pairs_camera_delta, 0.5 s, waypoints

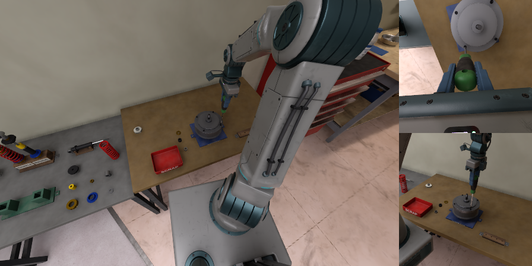R 118 -145 729, -4 57 82, -22 -81 55, 31. Base. Head -12 55. Camera 796, 0 -57 -82

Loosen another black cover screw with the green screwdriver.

position x=+0 y=+2 z=-1 rotation rx=-0.6 ry=+38.1 rz=+55.7 grip=-10 | base forward=+0 left=+0 turn_left=+0.0 | head pan=+0.1 tilt=+0.0
